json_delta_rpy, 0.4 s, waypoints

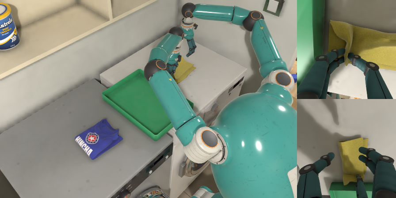R 611 -210 94, 4 1 -100, -99 -10 -4, 60, tips 0 -39 145, 12 38 146, -12 39 147. L 551 -62 44, 0 7 -100, 23 -97 -7, 3, tips 0 11 147, 12 -10 148, -12 -8 147. Base. Camera -213 726 1003, 53 -44 -72, -65 -76 -1

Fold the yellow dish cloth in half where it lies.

{"right": {"position": {"x": -0.1, "y": -0.1, "z": -0.1}, "thumb": {"thumb_x": 0.0, "thumb_y": 0.2, "thumb_z": 0.0}, "index": {"index_x": 0.0, "index_y": -0.4, "index_z": -0.1}, "middle": {"middle_x": 0.0, "middle_y": -0.4, "middle_z": 0.0}}, "left": {"position": {"x": -0.5, "y": 4.2, "z": 1.0}, "grip": 0.07, "thumb": {"thumb_x": 0.0, "thumb_y": 0.9, "thumb_z": -1.2}, "index": {"index_x": 0.0, "index_y": -1.6, "index_z": -1.4}, "middle": {"middle_x": 0.0, "middle_y": -3.4, "middle_z": -1.0}}}
